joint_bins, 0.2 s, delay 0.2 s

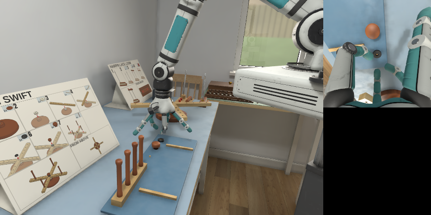R joints -30 48 111 0 22 54, 467 239 55, -1 0 -100, 91 -41 0, 38, tips 0 -27 133, 111 -36 131, 16 22 133, -16 22 133, -113 -37 129. Torso joints 774. Camera -209 736 428, 77 -56 -31, -58 -81 4

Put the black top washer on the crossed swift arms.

128 128 128 128 128 128 62 128 128 128 128 128 128 128 128 128 128 128 128 128 128 128 128
